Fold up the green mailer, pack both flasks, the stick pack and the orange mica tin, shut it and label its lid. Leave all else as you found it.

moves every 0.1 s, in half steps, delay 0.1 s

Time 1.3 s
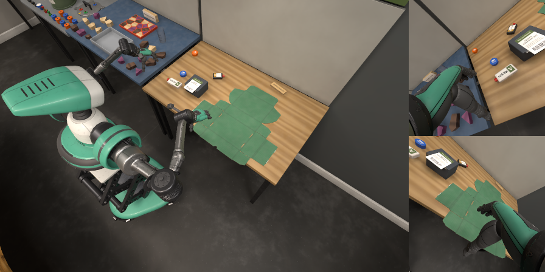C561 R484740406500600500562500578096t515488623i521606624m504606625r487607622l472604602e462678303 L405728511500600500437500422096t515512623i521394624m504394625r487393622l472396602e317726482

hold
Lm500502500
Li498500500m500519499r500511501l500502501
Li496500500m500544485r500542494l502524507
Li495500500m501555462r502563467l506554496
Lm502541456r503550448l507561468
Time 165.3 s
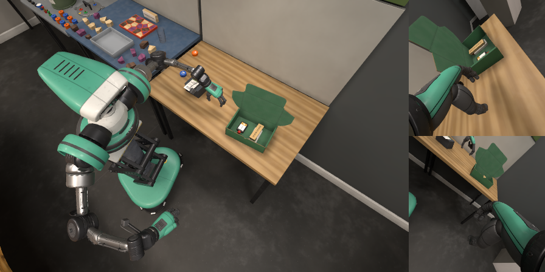C561 R454743281509599511564486576047t515516625i523578625m506578625r490540566l479539560e364732274 L503747453505600508410501544068t515495624i524412625m506412625r490460566l479461560e415727509

L410502584505488503500
L423502593503488503500
L439502602503484503500
L457500611505480503500
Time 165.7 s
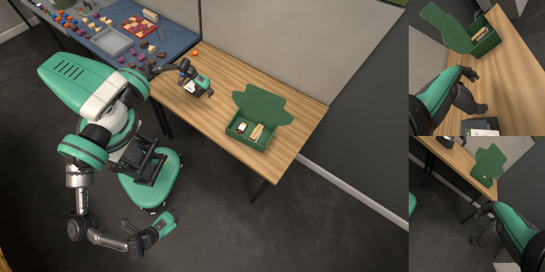C561 R454743281509599511564486576047t515516625i523578625m506578625r490540566l479539560e364732274 L487747471504599509407500536068t515495624i524412625m506412625r490460566l479461560e395740503

L469500618505478503500
L481500620505478503500
L485502621505478503500
L487502622504476501500e481494500
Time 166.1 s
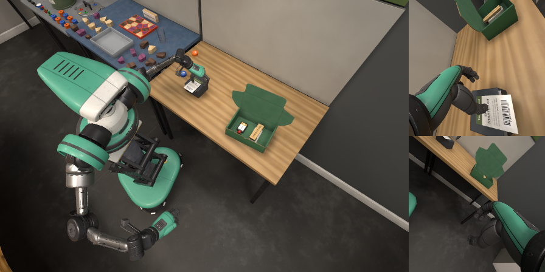C561 R454743281509599511564486576047t515516625i523578625m506578625r490540566l479539560e364732274 L482748495501599512402499521068t515495624i524412625m506412625r490460566l479461560e387743500

L487500620504476501500
L487498620506476500500
L486498618506476500500
L486498618504476501500
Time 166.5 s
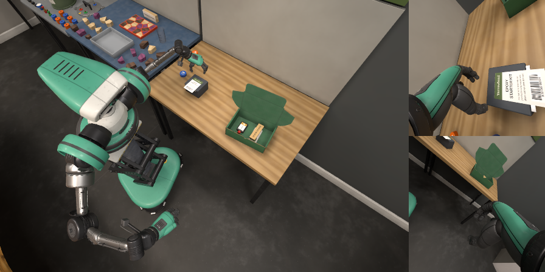C561 R454743281509599511564486576047t515516625i523578625m506578625r490540566l479539560e364732274 L480748520499599514400499505068t515495624i524412625m506412625r490460566l479461560e386741501

L488498618504478501500
L489498619504478501500
L488500618506478498500
L488498618506476498500
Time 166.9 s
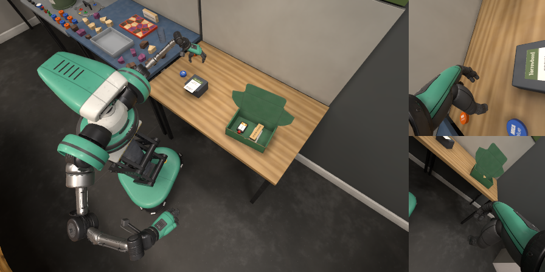C561 R454743281509599511564486576047t515516625i523578625m506578625r490540566l479539560e364732274 L477748544497599516401498489068t515495624i524412625m506412625r490460566l479461560e388738503

L488498618506476500500e520472521
L488498618504476501500e525466523
L488498618504478501500e530466522
L488498618506478498500e537464522
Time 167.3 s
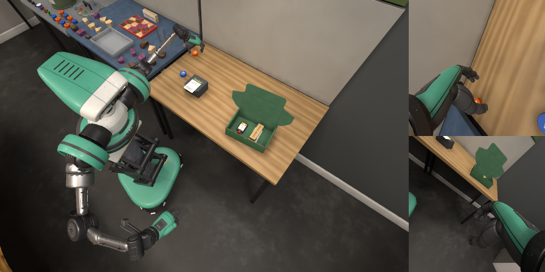C561 R454743281509599511564486576047t515516625i523578625m506578625r490540566l479539560e364732274 L474748568494598517404498472068t515495624i524412625m506412625r490460566l479461560e394732508

L491498619506478498500
L489498619506476500500
L491498600506480500500
L495498556504488501500
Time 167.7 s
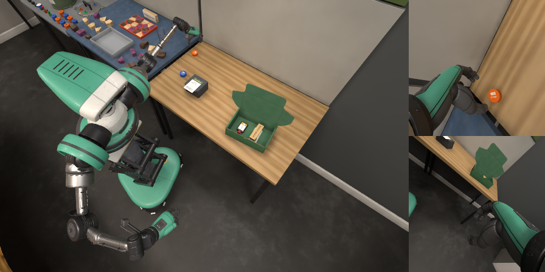C561 R454743281509599511564486576047t515516625i523578625m506578625r490540566l479539560e364732274 L472748591491598517409499458068t515495624i524412625m506412625r490460566l479461560e404723512

hold
L501496502
hold
L498514494
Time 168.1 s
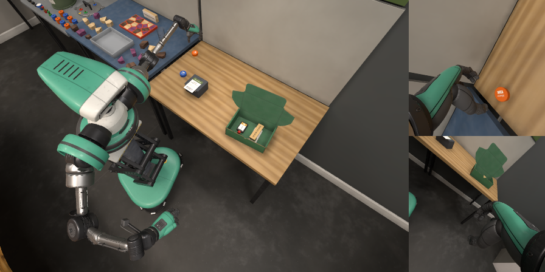C561 R454743281509599511564486576047t515516625i523578625m506578625r490540566l479539560e364732274 L472748594491598518410500456068t515495624i524412625m506412625r490460566l479461560e405721512

L492552482
L487588473
L489606478
L494598489499502498500
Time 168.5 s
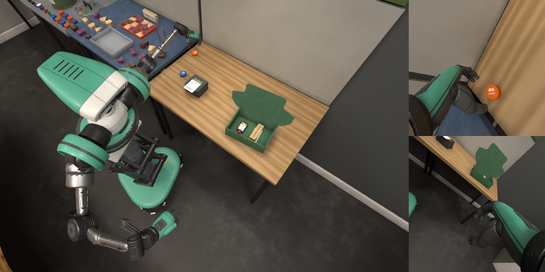C561 R454743281509599511564486576047t515516625i523578625m506578625r490540566l479539560e364732274 L470763590490598519410500456068t515495624i524412625m506412625r490460566l479461560e400730509

L499574496
L499546498
L499520498
hold
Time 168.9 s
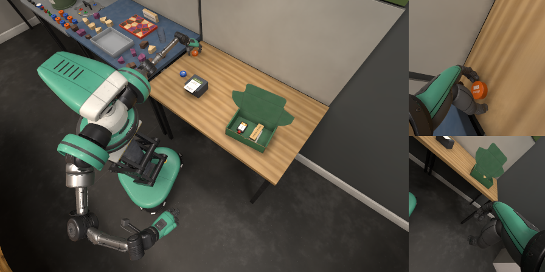C561 R454743281509599511564486576047t515516625i523578625m506578625r490540566l479539560e364732274 L470774589491598518410500456068t515495624i524412625m506412625r490460566l479461560e399734507

L500498500
hold
Lt500495500i500505500m500504500
L500496500i500506500m500505500
L500494500t500495500i500506500m500505500
L500494500t500495500i500505500m500505500
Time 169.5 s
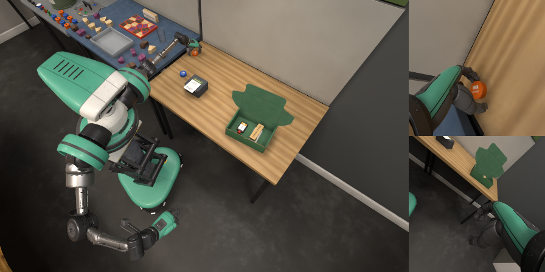C561 R454743281509599511564486576047t515516625i523578625m506578625r490540566l479539560e364732274 L470774589491598518410500456060t515491624i524417625m506416625r490460566l479461560e399734507

Li500505500m500505500
Lt500496500i500505500m500505500
Lt500496500i500505500m500505500
L498498501t500496500i500505500m500505500
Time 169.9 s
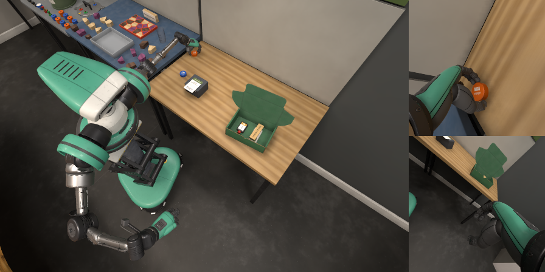C561 R454743281509599511564486576047t515516625i523578625m506578625r490540566l479539560e364732274 L470773589491598518410500456050t515487624i524422625m506421625r490460566l479461560e399734507

Lt500496500i500505500m500505500
L500498500t499501500i500505500m500499500
L500482500t499500500i500499500m500501500
L502438499t500494499i500501499m500503499r500500499l500500499
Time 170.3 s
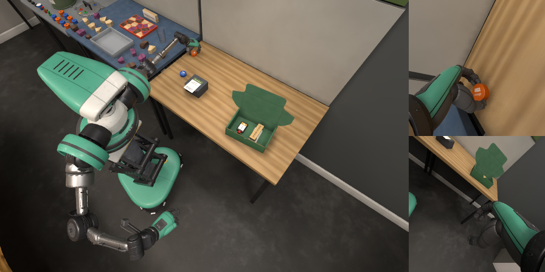C561 R454743281509599511564486576047t515516625i523578625m506578625r490540566l479539560e364732274 L470773589491598518410500456045t515486625i524428625m506424625r490460566l479461560e399734507

L501400497t501488498i499504499m500506498r500500497l501500497e495466518
L503382495t501484498i499507499m500507498
L503396478500506500500t500501501i500499501m500499501r500500501l500500501
L508438472497508499500t499501502i501502501m500502502
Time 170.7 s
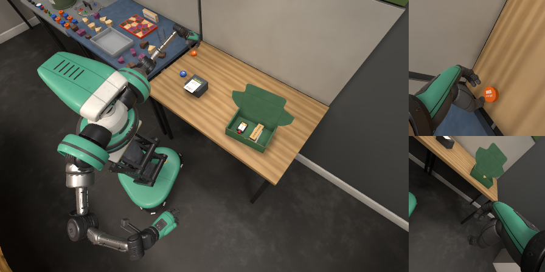C561 R454743281509599511564486576047t515516625i523578625m506578625r490540566l479539560e365732274 L470753588492598519410501457027t516473623i523432624m506430624r490460563l479461557e399727510

L505480482t499500501i501502501m500502501l500500502
Lt500496500i500505500m500505500
L500502500500500500500t500494500i500506500m500505500
Lt500495500i500506500m500505500
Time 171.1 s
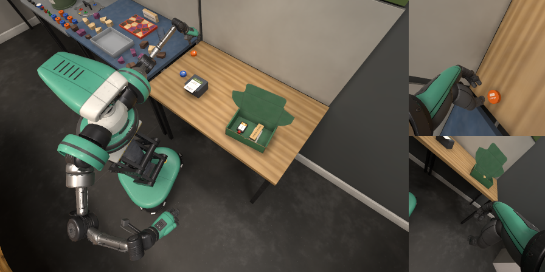C561 R454743281509599511564486576047t515516625i523578625m506578625r490540566l479539560e365732274 L471748585493598518408501460026t515474624i524434625m506432625r490460566l479461559e398727510

Lt500495500i500505500m500505500
L500498500t500495500i500506500m500505500
Lt500495500i500506500m500505500
Lt500495500i500506500m500505500
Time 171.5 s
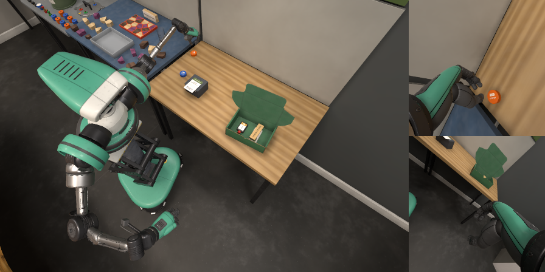C561 R454743281509599511564486576047t515516625i523578625m506578625r490540566l479539560e365732274 L471748585493598518408501460013t515468625i524441626m506439625r490460566l479461560e398727510

Lt500495500i500506500m500505500
Lt500495500i500506500m500505500
Lt500499500i500501500m500500499
L497506503t500507500i499491499m500493500
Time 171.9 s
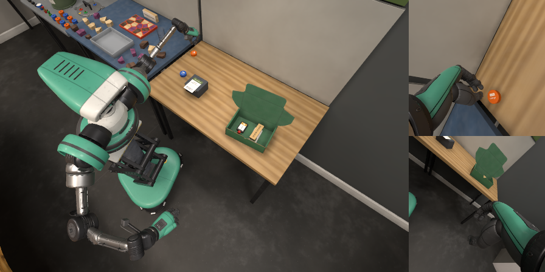C561 R454743281509599511564486576047t515516625i523578625m506578625r490540566l479539560e365732274 L471748585493598518408501460000t515462625i524448626m506445625r490460566l479461560e398727510

L495516510497498499500t500513500i500485500m500487500
L492522515496496499500t500517500i501481500m500483501
L492522515496496499500t500518500i500484500m500482500
L492522515496498499500t500519500i499482499m500482500
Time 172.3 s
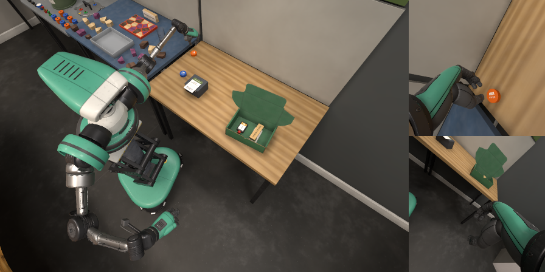C561 R454743281509599511564486576047t515516625i523578625m506578625r490540566l479539560e365732274 L470751587493598516409500458031t515476625i524432626m506429626r490460566l479461560e399727510

L492522513495498497500t500516500i499482499m500486500
L494524513
L493526511497498499500i500494500m500496500
L496526508
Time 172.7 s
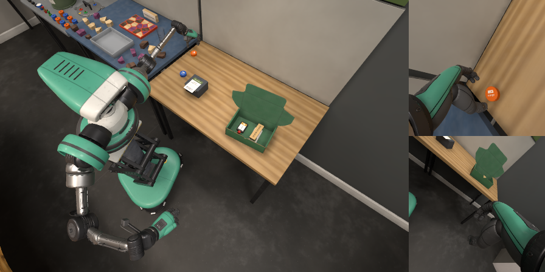C561 R454743281509599511564486576047t515516625i523578625m506578625r490540566l479539560e365732274 L468756590494599513410500457067t515494625i523412625m506413626r490460566l479461560e400728510

L497526503
L498528501
L500528500
L500526500
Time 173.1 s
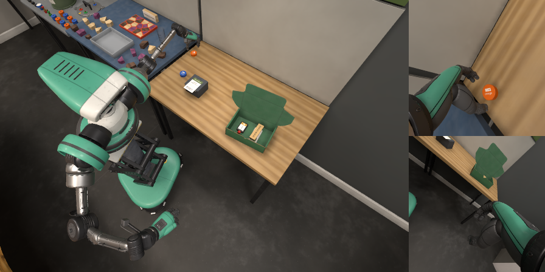C561 R454743281509599511564486576047t515516625i523578625m506578625r490540566l479539560e365732274 L468762590494599512410500457068t515495625i523412626m506412625r490460566l479461560e400729509

L500526500
L498520501
hold
L500500500
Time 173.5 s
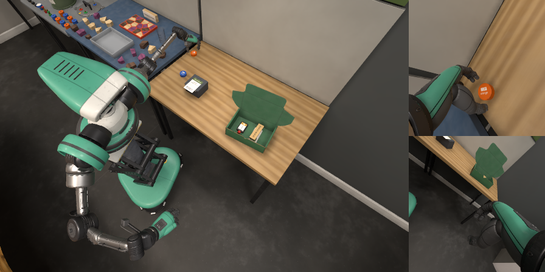C561 R454743281509599511564486576047t515516625i523578625m506578625r490540566l479539560e365732274 L468767590494599513410500457068t515495625i523412626m506412625r490460566l479461560e400731509

hold
L499500498
L500516500
L500536500
L500542500
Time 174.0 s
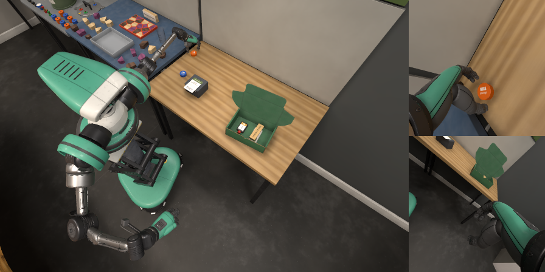C561 R454743281509599511564486576047t515516625i523578625m506578625r490540566l479539560e365732274 L468769590494599513410500457068t515495625i523412626m506412625r490460566l479461560e400732508

L500532500
L500518500
L499506498
hold
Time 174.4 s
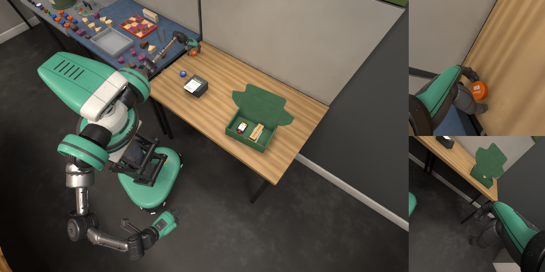C561 R454743281509599511564486576047t515516625i523578625m506578625r490540566l479539560e365732274 L468775590494599512410500457068t515495625i523412626m506412625r490460566l479461560e401733508

hold
hold
L500504500
L500508500
L500510500
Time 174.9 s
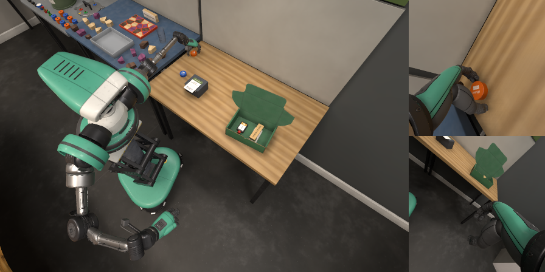C561 R454743281509599511564486576047t515516625i523578625m506578625r490540566l479539560e365732274 L468775590494599513410500457068t515495625i523412626m506412625r490460566l479461560e401733507

L498500501
L498498501
Li501500500
hold
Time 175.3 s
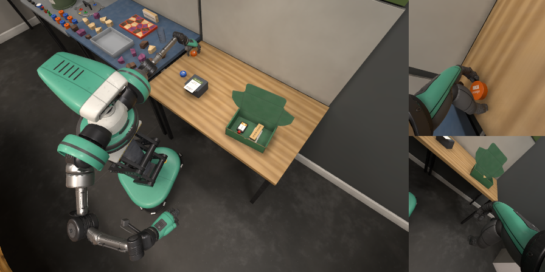C561 R454743281509599511564486576047t515516625i523578625m506578625r490540566l479539560e365732274 L468775590494599513410500457068t515495625i523412626m506412625r490460566l479461560e401733507

hold
L500500500
Lt500497500i500504500m500505500
L501498502
Lt500497500i500504500m500505500
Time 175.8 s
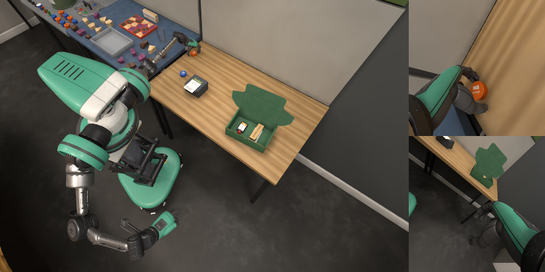C561 R454743281509599511564486576047t515516625i523578625m506578625r490540566l479539560e365732274 L468775590494599513410500457063t515493625i524414626m506415625r490460566l479461560e401733507

Lt500497500i500505500m500505500
L500498500t500497500i500505500m500505500
Lt500497500i500505500m500505500
Lt500496500i500505500m500505500
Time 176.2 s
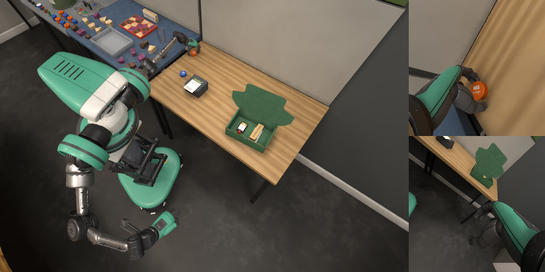C561 R454743281509599511564486576047t515516625i523578625m506578625r490540566l479539560e365732274 L468775590494599513410500457054t515490625i524420626m506421626r490460566l479461560e401733508

Li500505500m500505500
Lt500496500i500506500m500505500
Lt500496500i500506500m500505500
Lt499500500i500506500m500501500
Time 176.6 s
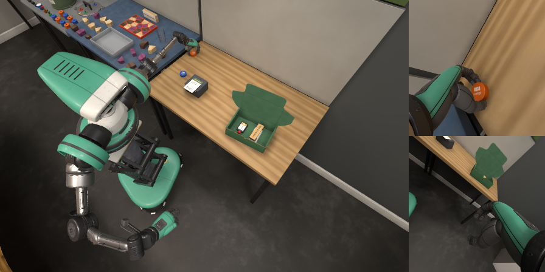C561 R454743281509599511564486576047t515516625i523578625m506578625r490540566l479539560e365732274 L468775590494599513410500457046t515487625i524426626m506426626r490460566l479461560e401733508

L500498500t500496499i499502499m500502499
L500488500t501488498i499504499m500505498r500499498l500500498
L500470500t502481497i499506498m500508497r500500497l501500497
L500442500t501481498i499508499r500500497
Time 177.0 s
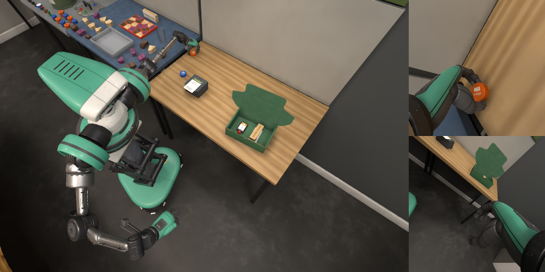C561 R454743281509599511564486576047t515516625i523578625m506578625r490540566l479539560e365732274 L468772590494599513410500457044t515486624i524427625m506427625r490460564l479461558e401732508

L499412498t501481497i499510498m500510497r500500497l501499497
L505394490r500500497
L506396475497506499500r500500497l500500498
L513422449497514497500m499509498r500500497l500500498
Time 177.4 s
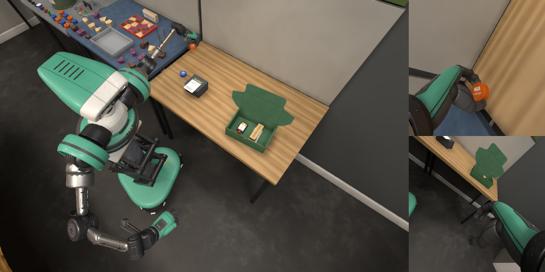C561 R454743281509599511564486576047t515516625i523578625m506578625r490540566l479539560e365732274 L469753588495599512409500458043t515486624i524427625m507427625r490460561l479460555e400728510

L517460418494524496500
L521488398494528494500r500499497l500499498
L524500389491532492500
L526502388491532492500e476536478
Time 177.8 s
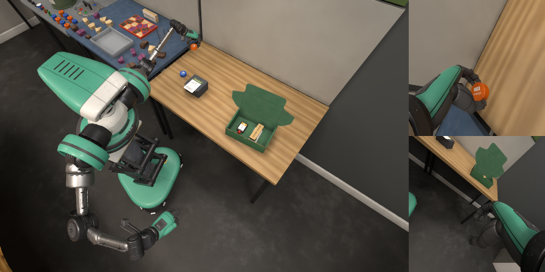C561 R454743281509599511564486576047t515516625i523578625m506578625r490540566l479539560e365732274 L473747569501600510403504476043t515486624i524427625m506427625r491459557l479460552e395734507

L526502388491532492500r499499499l500499499e479532480
L526502388491532492500e482530478
L526502388491534490500
L526502388491534490500r500498499
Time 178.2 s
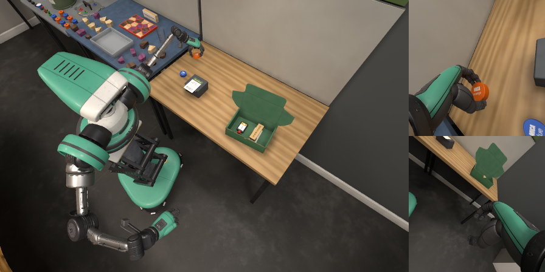C561 R454743281509599511564486576047t515516625i523578625m506578625r490540566l479539560e364732274 L479747546509600504400509498043t515485624i524427625m506427625r490458557l478459551e392740503

L526504388491532492500
L526504388491532492500
L526502388491532492500
L526502388489532493500
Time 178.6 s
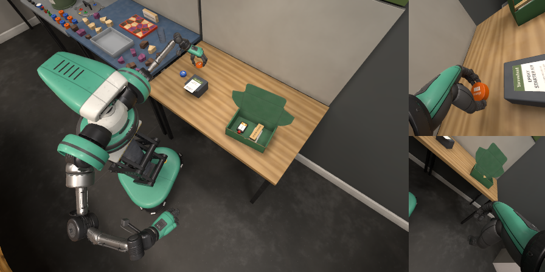C561 R454743281509599511564486576047t515516625i523578625m506578625r490540566l479539560e364732274 L484747523514599497403514520043t515485624i524427625m506427625r490457556l478459551e391745498

L526502388491534492500
L529502389491534490500
L529500389491532490500
L528500388491532490500
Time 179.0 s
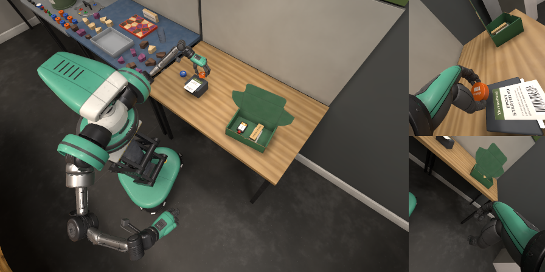C561 R454743281509599511564486576047t515516625i523578625m506578625r490540566l479539560e364732274 L490747500518598488411521540043t515485624i524427625m506427625r490457556l478459551e393749496

L526502388491532492500
L527500390491532492500
L527500390491532492500
L527500390492532490500e527502499
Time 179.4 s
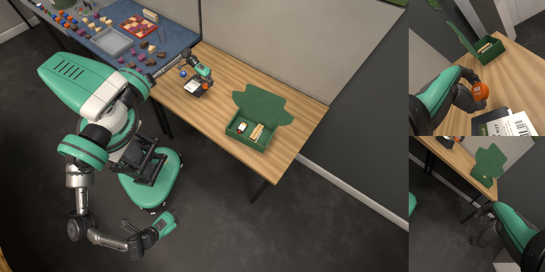C561 R454743281509599511564486576047t515516625i523578625m506578625r490540566l479539560e364732274 L495747477519596479424528558043t515485624i524427625m506427625r490457556l478459551e398751494

L527500390492532490500
L525500391491532492500t500482497
L527498390491532492500
L522500415494524494500
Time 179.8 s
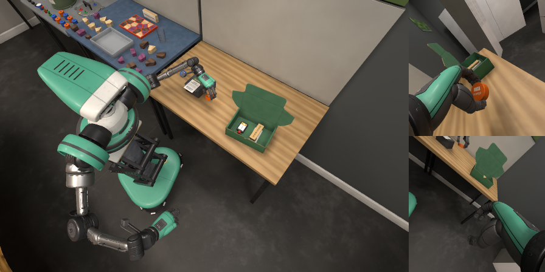C561 R454743281509599511564486576047t515516625i523578625m506578625r490540566l479539560e365732274 L500747454519594470441535572043t515486624i524427625m506427625r490457556l478459551e406751494

L513500456496512495500
hold
hold
hold
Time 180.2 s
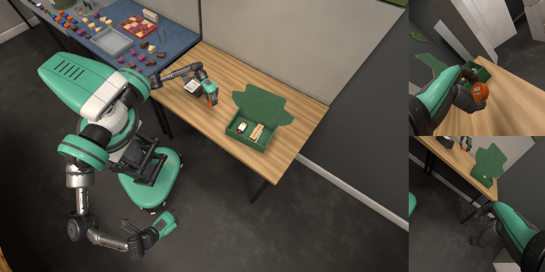C561 R454743281509599511564486576047t515516625i523578625m506578625r490540566l479539560e365732274 L502747448519593468445537575043t515486624i524427625m506427625r490457556l478459551e409751494

B501499502
B503495507
B506489514
B510483523
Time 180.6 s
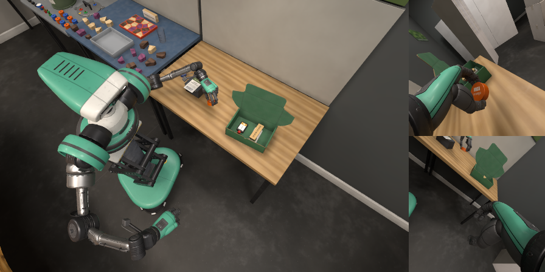C561 R457743281508599511563486577047t515516625i523578625m506578625r490540566l479539560e367732271 L501747449520593468444538574043t515486624i524427625m506427625r490457556l478459551e407751492

B513477531
B517471539
B520466545
B524462552
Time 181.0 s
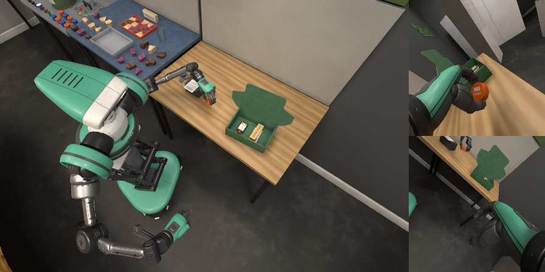C561 R471743278507599512554486583047t515516625i523578625m506578625r490540566l479539560e383732259 L497747450523593470436538567043t515486624i524427625m506427625r490457556l478459551e399751483

B526458559
B529453565
B532449570
B535446574
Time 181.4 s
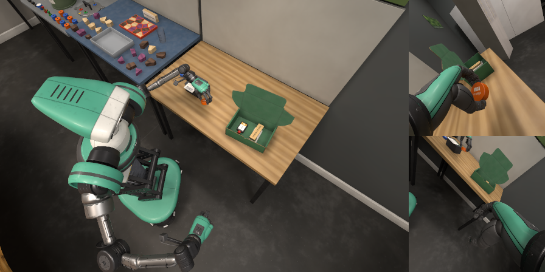C561 R496743277505599513538486591047t515516625i523578625m506578625r490540566l479539560e413732243 L491747451528593475425538555043t515486624i524427625m506427625r490457556l478459551e388751466

B537444579
B538442582
B539440585
B540438586
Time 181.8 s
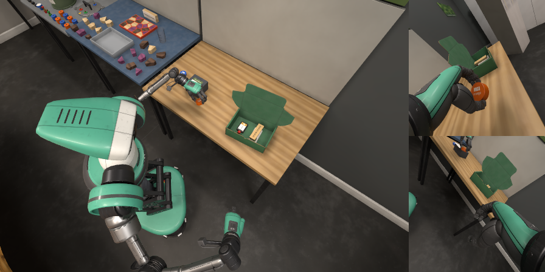C561 R528743283502599514516486598047t515516625i523578625m506578625r490540566l479539560e455732230 L482747450533593483414538536043t515486624i524427625m506427625r490457556l478459551e379751441

B541437587
B542437588
B541438588
B541439587
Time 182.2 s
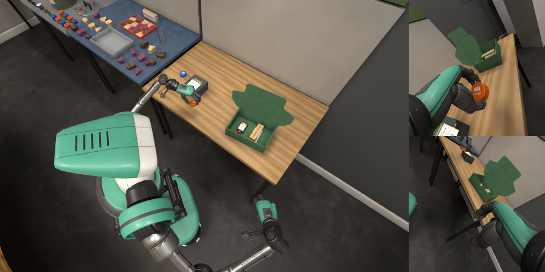C561 R560743297498599514491486599047t515516625i523578625m506578625r490540566l479539560e502732227 L473746447537593492408537513043t515486624i524427625m506427625r490457556l478459551e376751413

B539440584
B538441581
L500500500 B536444578
B534447575
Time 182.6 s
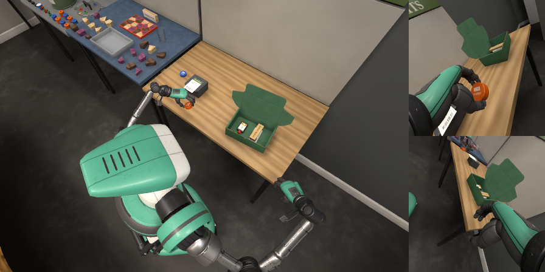C561 R585743317495599513468486594047t515516625i523578625m506578625r490540566l479539560e546732236 L466746443538593501408538491043t515486624i524427625m506427625r490457556l478459551e379751386

B532450570
B529453564
B526458558
B523463552
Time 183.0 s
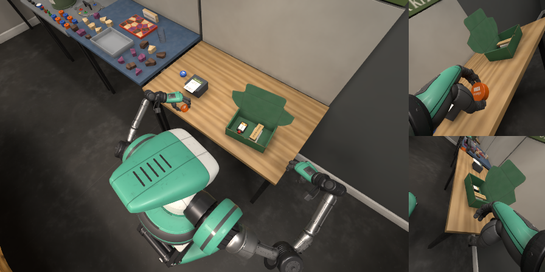C561 R601743335493599512452486587047t515516625i523578625m506578625r490540566l479539560e572732246 L462747439537593507411537476043t515486624i524427625m506427625r490457556l478459551e384751370

B520467545
B517472538
B513477530
B509483522
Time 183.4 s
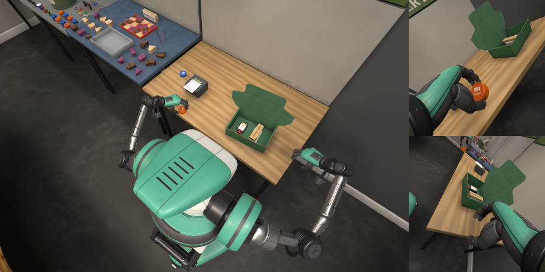C561 R610744351491599511441486580047t515516625i523578625m506578625r490540566l479539560e597732261 L459747435536593512415537464043t515486624i524427625m506427625r490457556l478459551e393751355

B506489514
B503496507
hold
hold
